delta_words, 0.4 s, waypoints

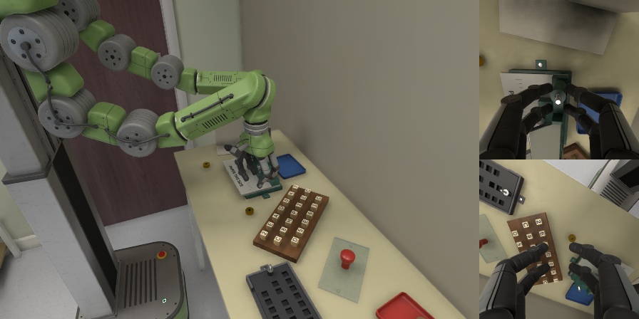R 27 531 684, 0 100 0, -75 0 67, 32, tips 19 -24 147, 18 24 147, -18 24 147, -18 -24 147. L 35 639 1015, -3 100 -4, 94 4 34, 18, tips 19 16 145, 18 -18 146, -18 -17 145, -18 16 146. Base. Camera 1514, -2 57 82, 100 4 0

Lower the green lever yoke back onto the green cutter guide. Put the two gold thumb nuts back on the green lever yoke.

R right 0 open 1t500500500i500500500m500500500r500500500 L up 43 open 16t500508501i500492501m500492500r500509500 B500500500
